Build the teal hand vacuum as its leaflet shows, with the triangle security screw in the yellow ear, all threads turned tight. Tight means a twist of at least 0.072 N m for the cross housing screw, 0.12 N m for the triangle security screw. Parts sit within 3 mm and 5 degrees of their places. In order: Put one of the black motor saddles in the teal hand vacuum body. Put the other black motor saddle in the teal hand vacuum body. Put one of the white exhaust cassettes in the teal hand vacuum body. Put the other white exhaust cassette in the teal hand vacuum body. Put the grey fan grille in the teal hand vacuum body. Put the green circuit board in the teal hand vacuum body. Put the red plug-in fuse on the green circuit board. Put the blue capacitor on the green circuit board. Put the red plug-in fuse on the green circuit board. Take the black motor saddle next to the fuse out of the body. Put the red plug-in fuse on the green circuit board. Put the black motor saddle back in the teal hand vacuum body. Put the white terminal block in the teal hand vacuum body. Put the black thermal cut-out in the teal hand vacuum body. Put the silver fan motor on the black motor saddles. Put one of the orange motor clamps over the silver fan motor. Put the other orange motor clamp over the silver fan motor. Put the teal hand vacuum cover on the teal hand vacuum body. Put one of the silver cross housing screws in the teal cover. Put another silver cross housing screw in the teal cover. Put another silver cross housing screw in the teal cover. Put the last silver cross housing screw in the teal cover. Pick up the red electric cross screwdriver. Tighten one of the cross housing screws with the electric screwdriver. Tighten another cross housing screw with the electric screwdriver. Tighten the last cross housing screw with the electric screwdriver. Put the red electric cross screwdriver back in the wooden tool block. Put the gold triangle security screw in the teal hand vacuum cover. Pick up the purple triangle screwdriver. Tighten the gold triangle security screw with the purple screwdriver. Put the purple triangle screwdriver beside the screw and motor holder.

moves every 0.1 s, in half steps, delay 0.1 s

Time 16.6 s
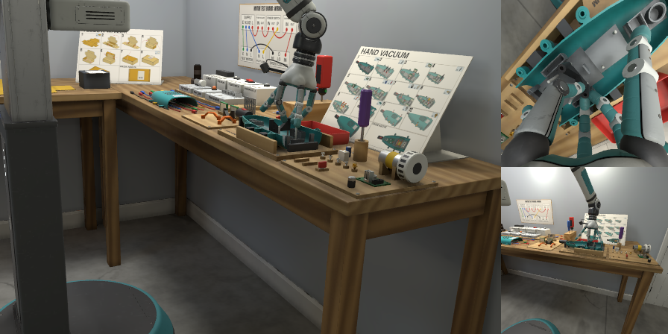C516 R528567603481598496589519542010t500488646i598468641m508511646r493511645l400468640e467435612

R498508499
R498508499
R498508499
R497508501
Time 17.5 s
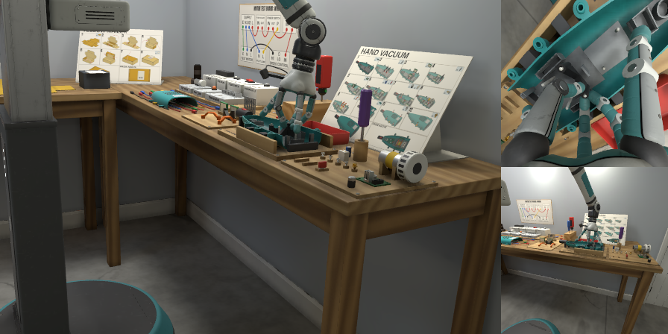C516 R528570603481598496589519542009t500488646i598468641m508510645r493510645l400468640e468437611

R498498499t500509495m496494496
hold
hold
Rm495493496
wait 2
R496488500
R496474500
R497462501t500506497m496493496r503497498
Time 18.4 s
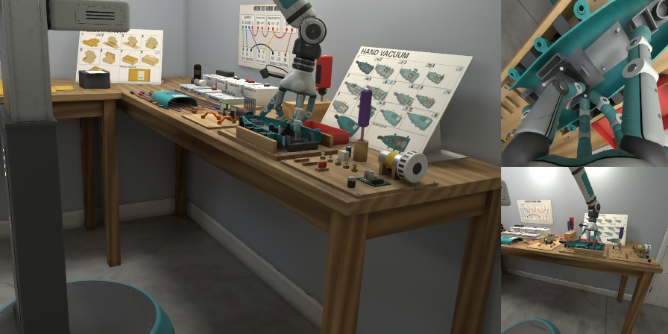C516 R528569603481598496589519542009t500488646i598468641m508511646r493510645l400468640e467435611

R497456501t500504498m497494497
R497460501
R498468499t500505497r503498498
R498480499m497495497
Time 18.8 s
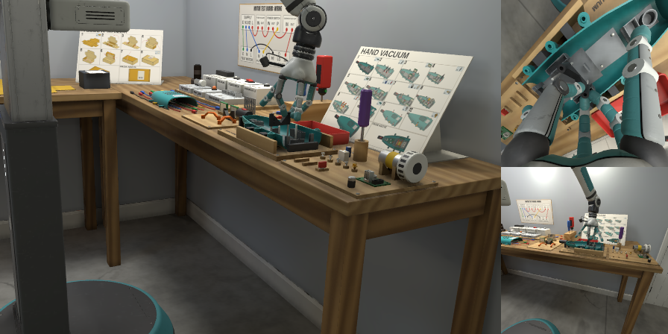C516 R528561603481598496589519542010t500488646i598468641m508511646r493510645l400468640e465429612

hold
hold
hold
hold
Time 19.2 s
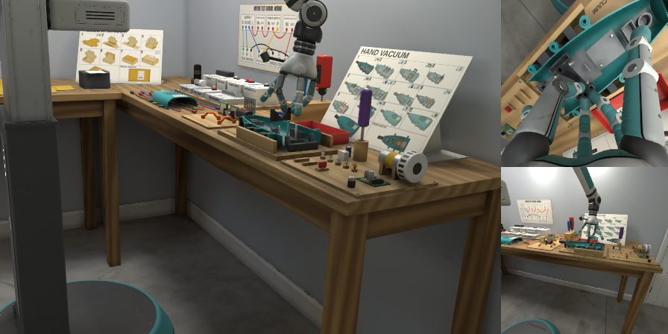C516 R528559603481598496589519542010t500488646i598468641m508511646r493510645l400468640e464429612

R497498501500502500500
R497500501500510500500m496495496r502497498
R498500499502516501500
R498502499502512501500
R498502499
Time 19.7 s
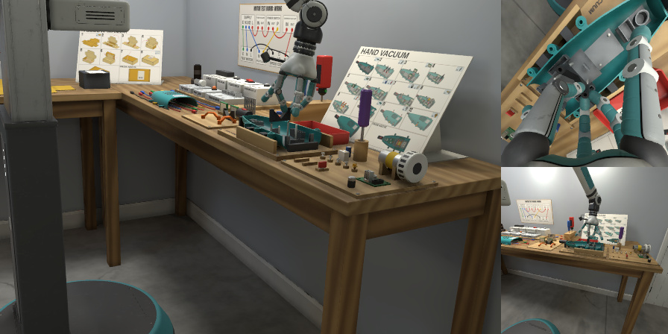C516 R528560603480598498591520535009t500488646i598468641m508511645r493510645l400468640e465430611

R497502501
R499502502500500500500
R497504501
R498504499
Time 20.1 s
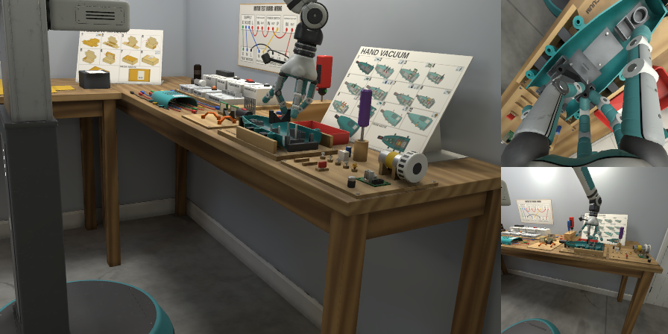C516 R528561603480598498592520535009t500488646i598468641m508511645r493510645l400468640e465431611

R498506499
R497508501
R497510501r502498499
R497510501
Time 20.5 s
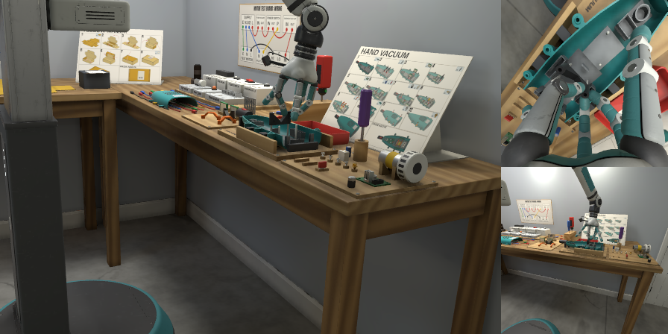C516 R528563603479598498592520535009t500488646i598468641m508511645r493510645l400468640e466432611

R497510501
R498508499
R498508499
R497510501
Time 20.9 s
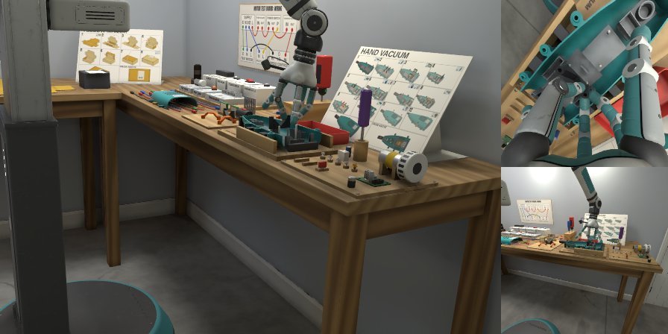C516 R528565603479598498592520535010t500488646i598468641m508511645r493510645l400468640e466434611

R497510501
R497510501
R498508499
R498508499
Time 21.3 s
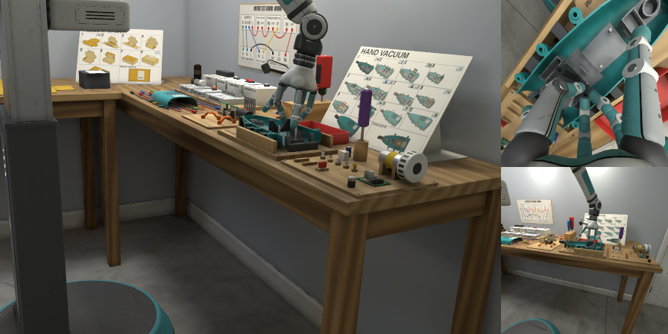C516 R528568603479598498592520535010t500488646i598468641m508511645r493510645l400468640e467436611

R497508501
R497510501
R497508501
R497506501
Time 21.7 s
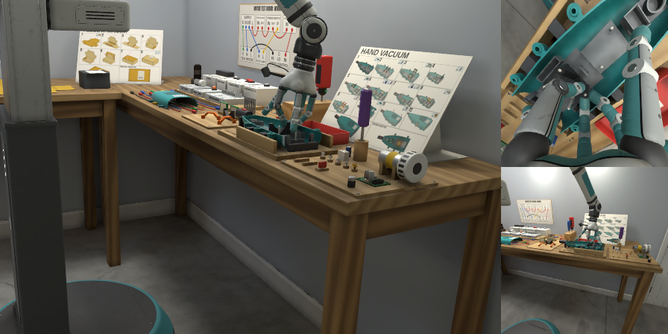C516 R528570603479598498592520535010t500488646i598468641m508511645r493510645l400468640e468437611

Rt500506497r502497498
Rt500508496m495495497r503497498
Rt500509495m495494496r503496497
hold
R498498499
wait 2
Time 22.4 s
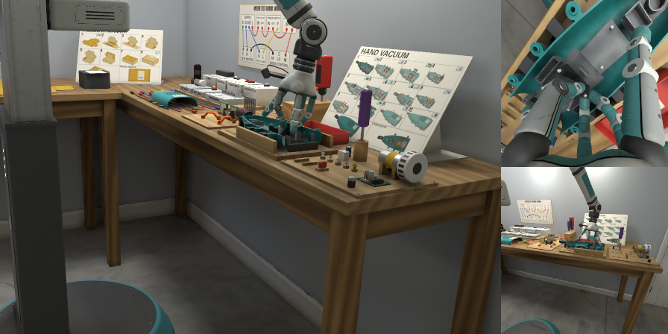C516 R528570603480598498592520535009t500488646i598468641m508510645r493510645l400468640e468438611

hold
Rt500508496m495495497r503497498
Rt500503498i501500500m498498499r501499499
Rt500499500m501500500r499500500
hold
Rt500499500m501501500r500501500
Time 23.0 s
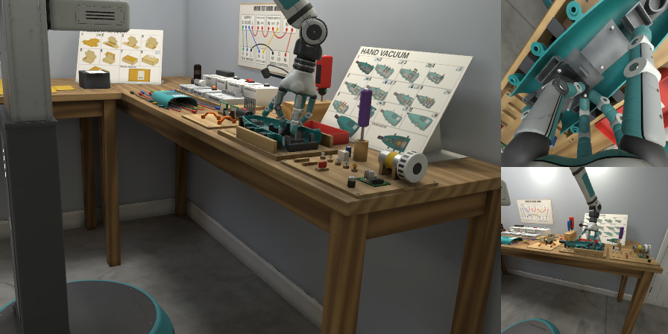C516 R528570603480598498592520535010t500487646i598468641m508510645r492510645l400468640e468438611

Ri499500501r499501500
Rt500499500i500500501m501502500r499502500
Ri499500501m501502500r499502500
R497498501t500499499m501503500r499502500
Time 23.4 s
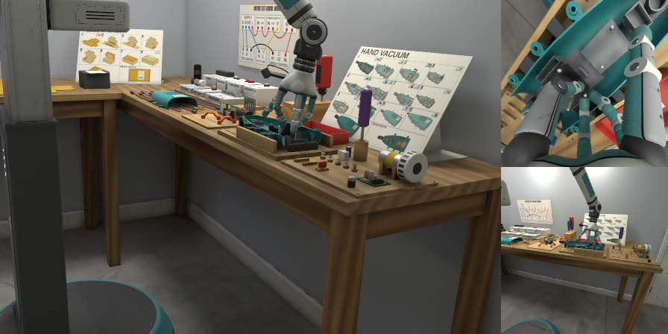C516 R528570603480598498592520535013t500485646i598468641m509511645r492511645l400468640e468438611

R495486504500498500500
R493470507501496498500
R483464524504488498500t500498501i507498495m500501501r500501501l495498496
R471466548507478497500i510497492r499501501l491497493
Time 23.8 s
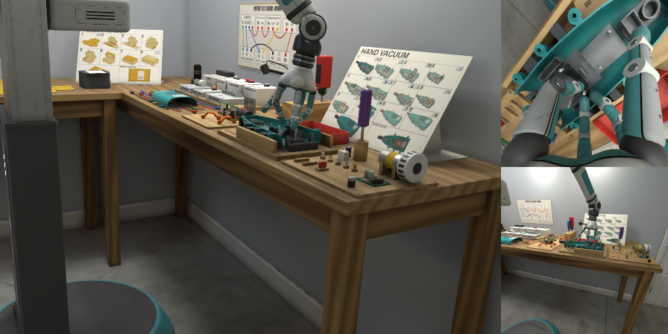C516 R526566605480598498590519539016t500485645i598468641m510514645r491512645l400467640e466432612

R459470571509466496500t500498501i508498494m500500501
R450474584511458497500i506498495m500500501r499501501l495498496
R445478593512450496500i508498493l496499496
R444482599514442492500i507498494l496499496
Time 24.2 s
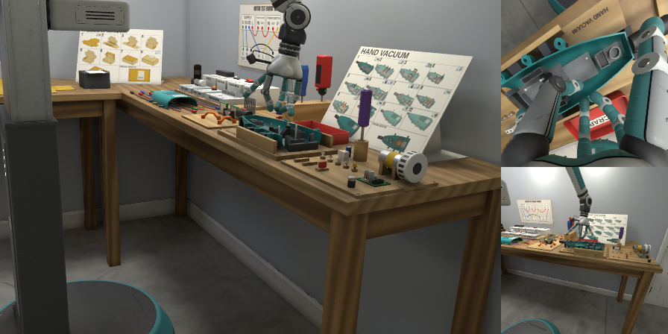C516 R517560623484599500574512566018t500483646i607465634m510514646r490514646l392465634e460421621

R441486600517438492500
R442488598515436491500l498499498
R442492598514434490500
R441494600514434490500
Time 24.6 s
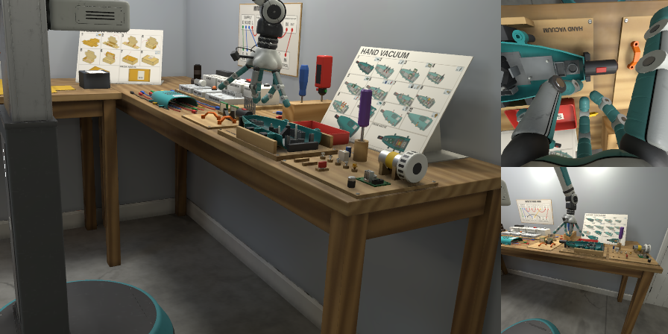C516 R505558645490599504535499594018t500483646i613464629m510514646r490514646l393465635e453412631

R441496600512434491500l497499497
R442496598511436490500
R444500595509440489500
R448502588509446489500
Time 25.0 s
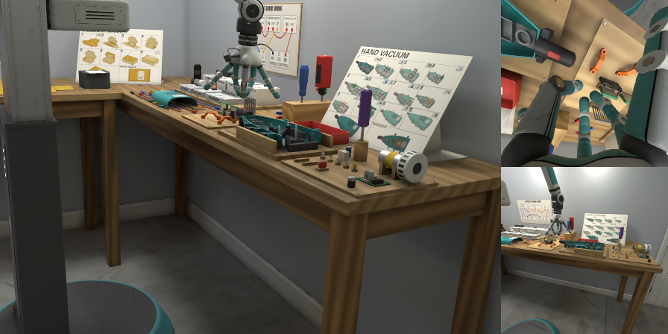C516 R492558667495600508487491599018t500483646i613464629m510514646r490514646l394465636e446408642

R453504579508456491500
R460506569505464491500
R465510556504472493500
R472512546505478496500
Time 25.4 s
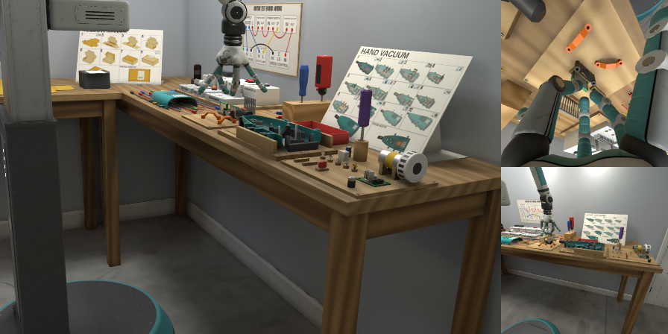C516 R483560683499599511458490590018t500483646i613464629m510514646r490514646l395465636e442408651

R480516532504484498500
R487518520501488498500
R493510507501494498500
R497502501
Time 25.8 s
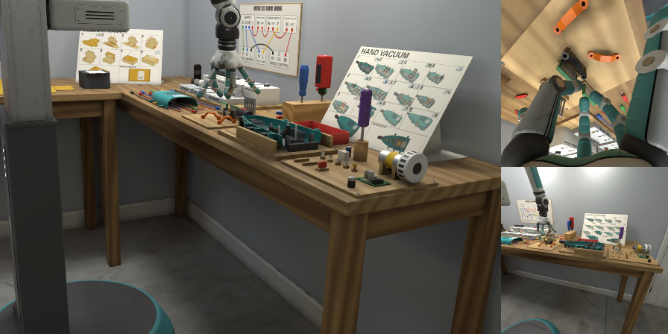C516 R480563689499599512450490586018t500483646i613464629m510514646r490514646l395465636e441410655

hold
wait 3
R500498496
hold
R500498496
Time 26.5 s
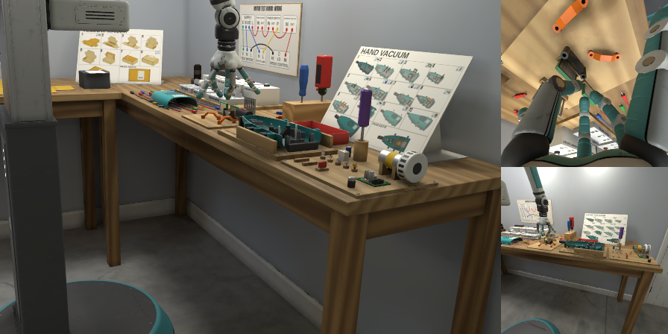C516 R480563689499599512450489586018t500483646i613464629m510514646r490514646l395465636e442410655

hold
hold
R499514494t500499500m501501500r499501500
R500530493t500497500m502502500r498502500
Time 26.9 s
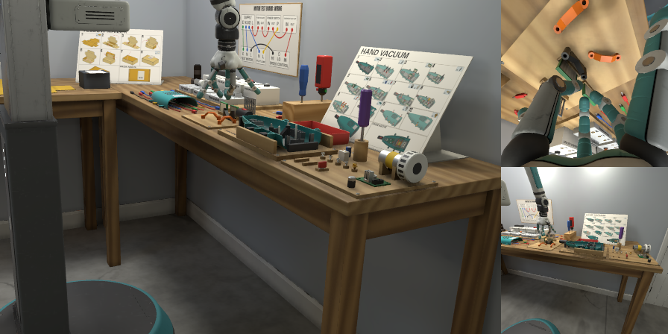C516 R480564688499599512450489586019t500483646i613464629m510514646r490514646l395465636e442411656

R501540491
R500538493
R499532494
R498524496l495498496
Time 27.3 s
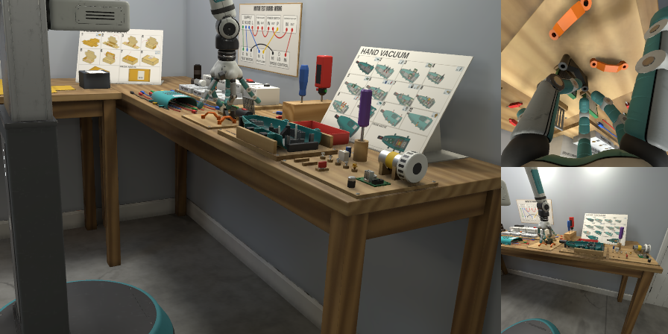C516 R481572687500599512450490586024t500480646i613464629m512516646r488516646l391465633e446417657

R496516495l496498497
Rl497498497
Rl497498497
Rr500502501l499498498
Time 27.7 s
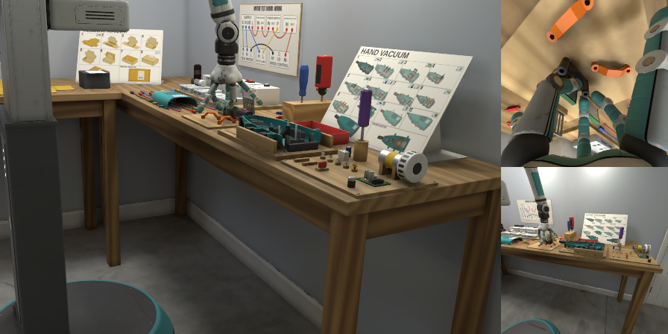C516 R481574687500599512450490586023t500480646i613464629m512516646r488514646l385463627e447418658

R497500498
Rr501503501
Rt500501500m499499500r501501501l502500501
Rt500504500m497496500r503498500l502501502
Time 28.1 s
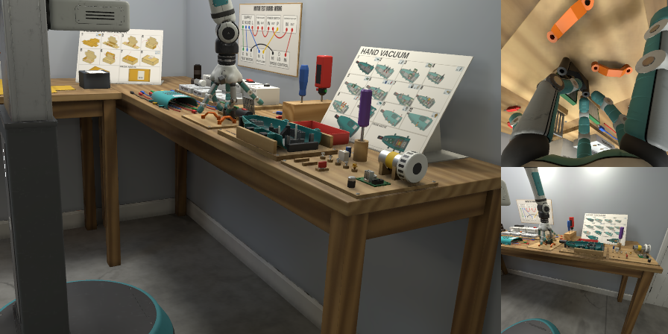C516 R481574687500599512450489586023t500480646i613464629m512516646r489515646l386463627e447418658

Rr503497500
Rt500505500m497496500r503496500
Rt500505500m497496500r503496500
Rm497496500r503496500
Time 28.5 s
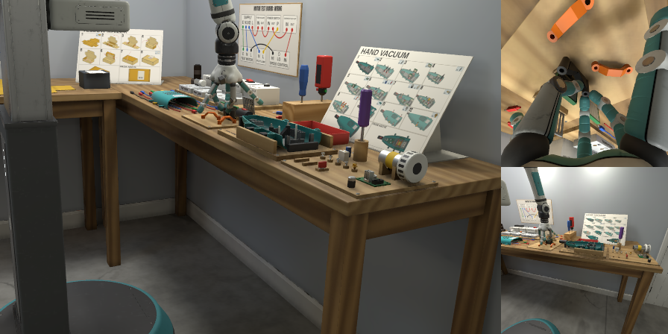C516 R481574687501599512450490586013t500485647i613464629m509512647r492512647l386463628e447418658

Rm497496500r503496500
Rt500501499m499498499r500499499
Rt500505497i499500501m497496497r502497497l502501502
Rt500509494i496501503m495493494r504494495l505502505
R495498497t500511494i494502505m494491494r506492495l508503508
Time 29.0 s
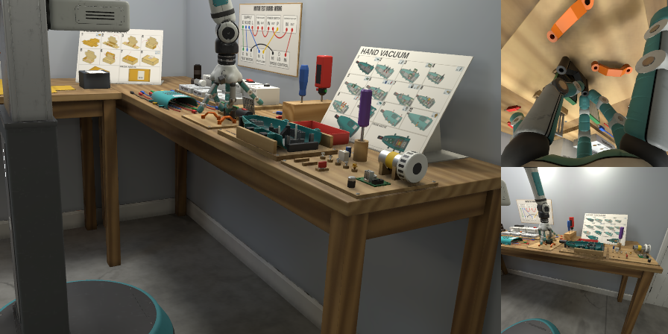C516 R481574687500599512450490586010t500486646i612464630m508511647r493510646l386463628e447418658

R495482497i494502505r506493495
R496462495i494502505
R501442491499502502500t500508496i494502505m495493496r504495497l506502505
R510432480499508502500t500506497i494502505m496494496r503497498l506502505
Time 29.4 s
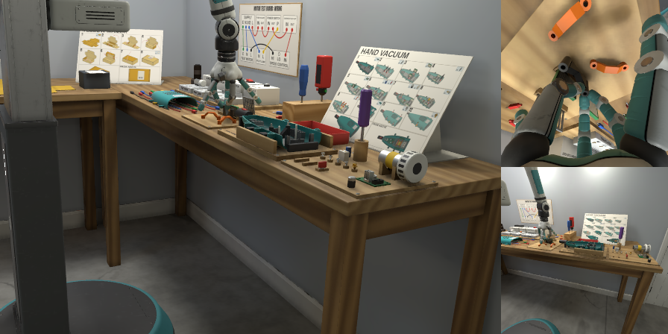C516 R481569687500599512450490586008t500488646i605466636m507510646r494508645l393466635e444413656

R526442450499520502500i494502504l506502505
R544460421498530503500i494502504l506502504
R553472403496540502500i497501502l503501502
R556478398496546502500i496501502l502500501
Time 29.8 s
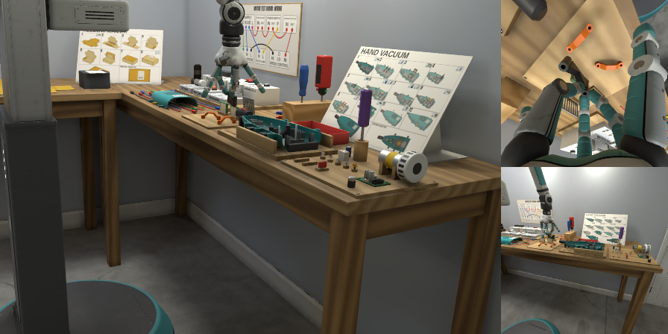C516 R488558675500599511466490593008t500487646i598468641m507510646r493509646l400468640e443406645

R554482397496550502500t500508496m495494496r504496497l504501502
R557486396494554501500t500509495m495493495
R557488396494556501500t500510494i496501502m494492495r505495496l504501502
R557490396494558501500i496501502l504501502
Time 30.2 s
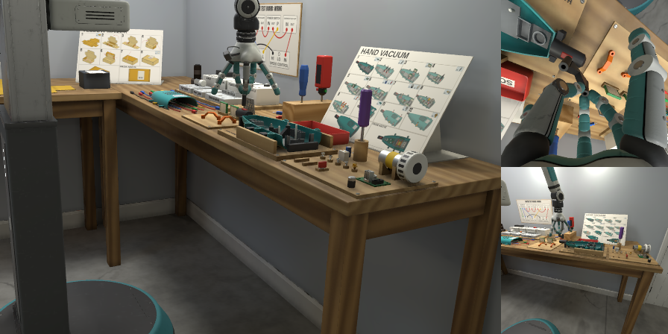C516 R500555652502600507505493600008t500488646i595469643m507510646r493509646l404469642e447406633

R554492397496558500500l504501502
R554494397496558500500t500509495i497501501l504501502
R557496396496558500500t500508496i497501501m495493495r504496497l504501502
R558496397495556497500t500509495m494492494r505495496l503501501
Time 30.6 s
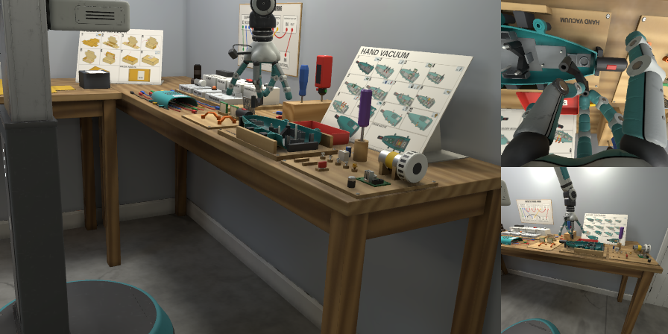C516 R513553630503600503547495588008t500488646i591470644m507510647r494509646l408470644e451409622

R553500403497550498500m494491494
R549502408497544498500t500508495m495493495r504496497
R543506419497538498500t500507496m496494496r504497498
R537506429498530496500r503498498
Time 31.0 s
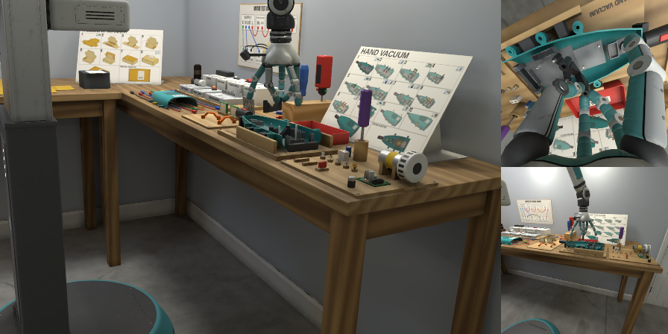C516 R525554609505600500576496565008t500488646i589471645m507510646r494509646l411471645e456414612

R530508441499524497500t500506497
R525512452498518499500
R518514467498512499500
R510514480499508497500
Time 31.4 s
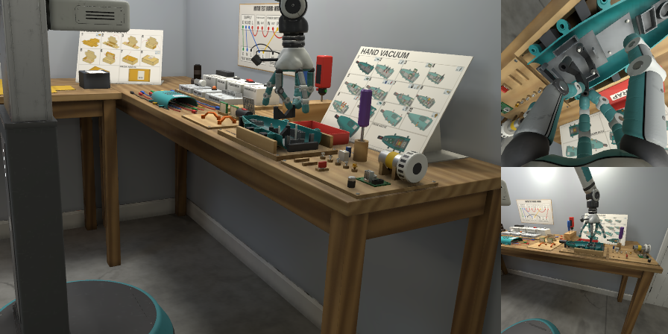C516 R531557596506600498586496552008t500487646i589471645m508510646r493509646l411471645e459420607

R504510490
R499502497498502499500
hold
hold
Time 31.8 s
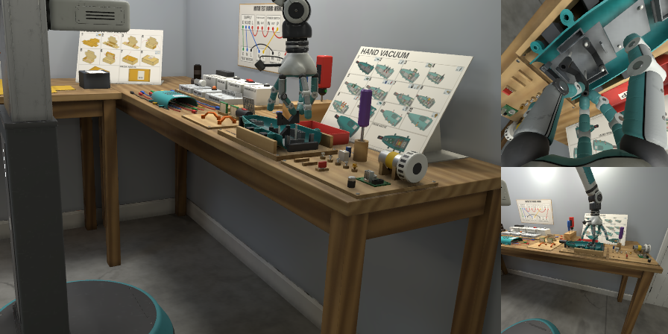C516 R533559594506600497587496549008t500487646i589471645m508510646r493509646l411471645e460421607

hold
hold
R496498502
hold
R496496502
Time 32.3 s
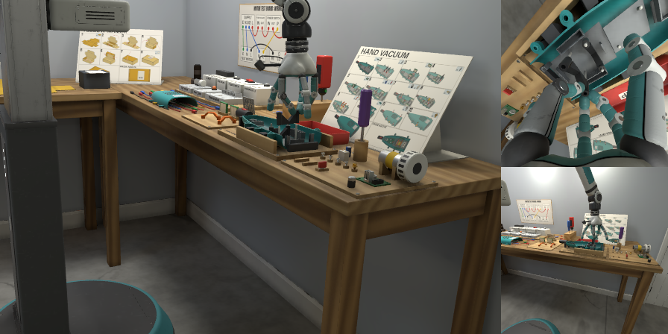C516 R532559595507600497587496549008t500487646i589471645m508510646r493509646l411471645e460421607

hold
hold
hold
R498500499500498504500
R502500497501492510500
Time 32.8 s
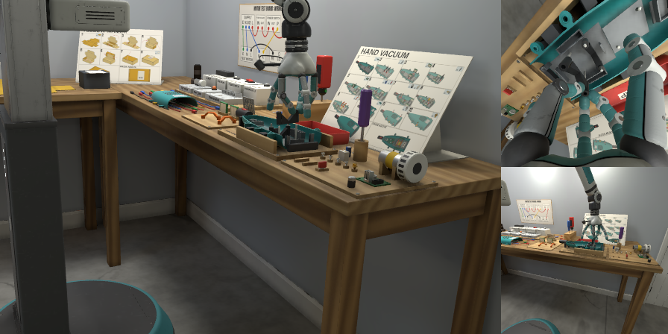C516 R532558595506600497587496549008t500487646i589471645m508510646r493509646l411471645e460421607

R502502497500492512500
R501502498
R499502502
R497502501
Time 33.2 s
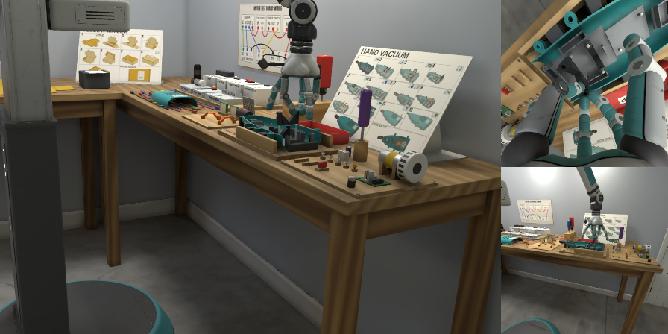C516 R533559594500600497585501553008t500487646i589471645m508510646r493509646l411471645e461424607

R496504500
R498504499
R498506499
R497506501
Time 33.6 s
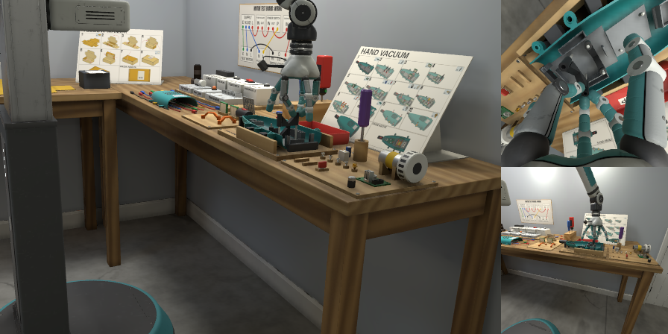C516 R533560594500600497585501553008t500487646i589471645m508510646r493509646l411471645e462425607

R497508501
R497510501
R497510501
R497508501t500507496r504498498
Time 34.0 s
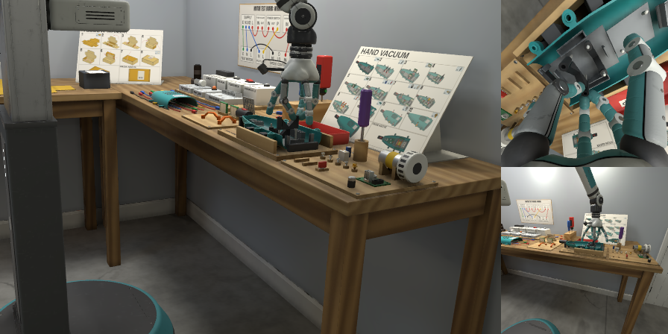C516 R533563594500600497585501552008t500487646i589471645m508510646r493509646l411471645e463427606

R497508501
R497510501
R498510499
R498508499
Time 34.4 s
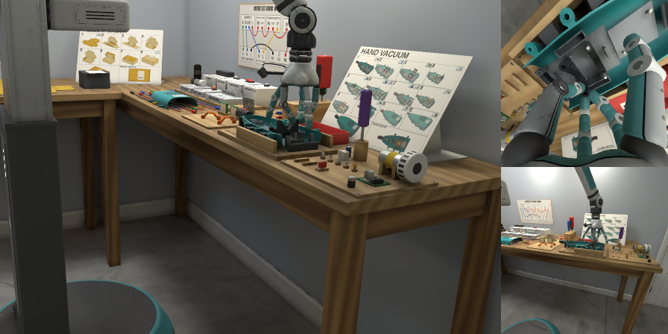C516 R533565594500600497585501552008t500488646i589471645m508510646r494509646l411471645e463428606

R497508501
R497510501
R497510501
R497510501
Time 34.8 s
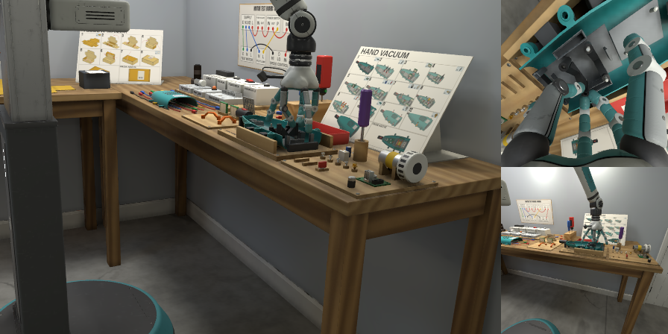C516 R533568594500600497585501552008t500488646i589471645m508510646r494509646l411471645e464430606

R497508501
R497506501
R497504501
hold
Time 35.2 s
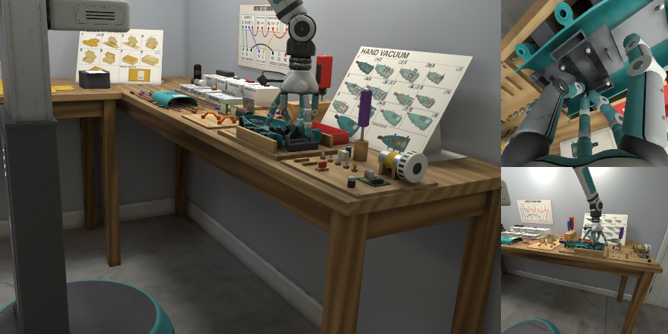C516 R533570594500600497585501552008t500488646i589471645m508510646r494509646l411471645e465431606

hold
hold
Rt500503498m498497498r502499499
Rt500499500m500499500r500499500
Rm500501500r500501500
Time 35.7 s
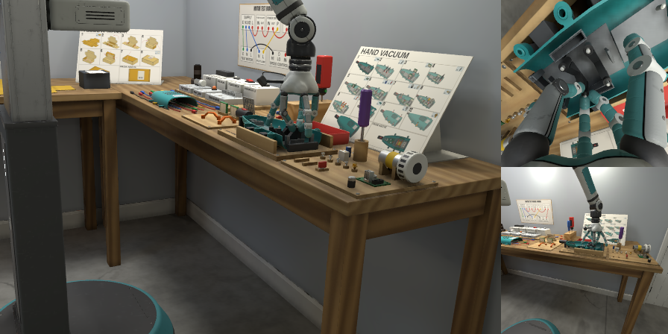C516 R533570594500600497585501552009t500487646i589471645m508510646r493510646l411471645e465432606

Rm501501500r500501500
Rt500499500m501501500r500501500
Rm501501500r499502500
Rt500497500m502503500r498503500
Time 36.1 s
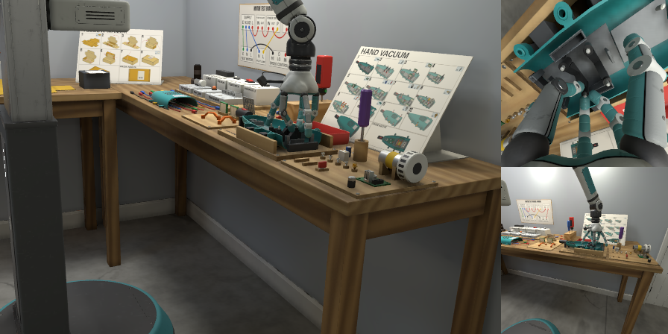C516 R533570594500600497585501552012t500485646i589471645m508511646r493511646l411471645e465431606

Rt500498500
hold
Rm501501500
R497488501
R494472506
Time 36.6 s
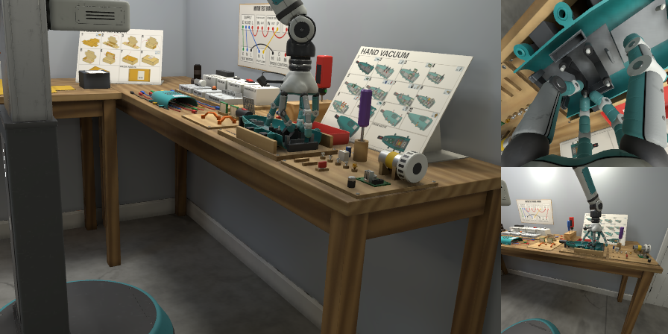C516 R533570594500600497585501552017t500483646i589471645m510514646r491513646l411471645e465431606

R488462523i511497494l489497494
R477464545t500499500i516495491r499501500l484495491
R466472566i516495491l484495490
R457476581502500501500i514495490l486495490
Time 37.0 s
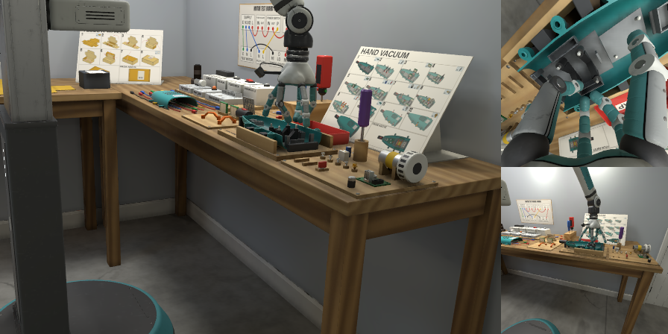C516 R529563601500600497585501552018t500483646i600468639m510514646r491514646l400467639e461423611

R451480594i509497492l491497492
R448482600l493498494
R447484601i504499496
R447486601503502499500i502499498l496499496
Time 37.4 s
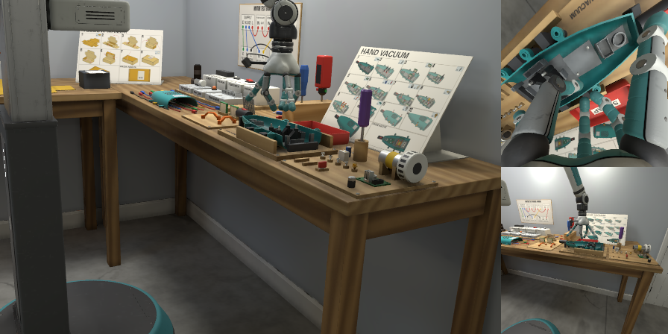C516 R519559622500600497585501553019t500483646i608465633m510514646r490514646l390464632e456415623

R449488602i502499498
R449490602i502499498
R447492601
R447492601502502501500
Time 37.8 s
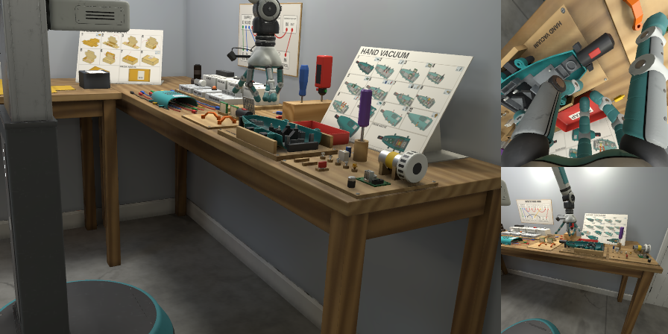C516 R508557645501600498586500552019t500483646i608465634m510514646r490514646l390464631e450410635

R447494601i504499496
R449494602
R449496602
R447498601504502500500i505499496
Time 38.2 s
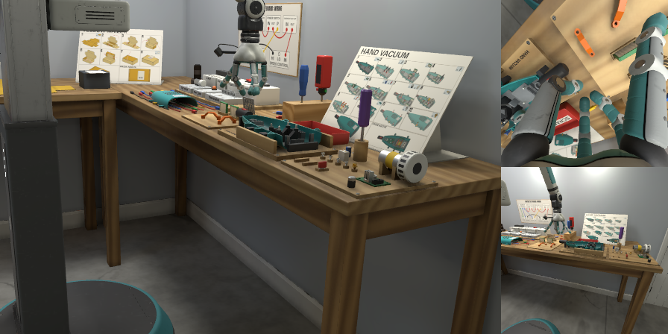C516 R497556667500600498586501551019t500483646i608465634m510514646r490514646l390464631e444408647

R449500598
R453502591
R459504583i504499496
R462506573502500501500
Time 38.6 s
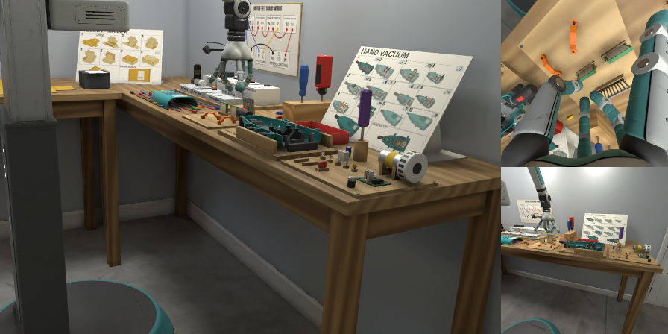C516 R486557689500600499587500550019t500483646i611464631m510514646r490514646l390464631e439409658

R467508562i502499498
R471510550i503499497
R479512539
R487514525i501499499
